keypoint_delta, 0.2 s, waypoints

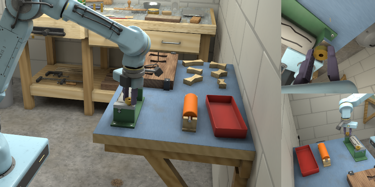R -11 481 995, -1 100 1, 69 1 -73, 27. Camera 571, 1 42 91, 100 -3 0

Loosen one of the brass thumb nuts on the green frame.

R503500505513500473487500528
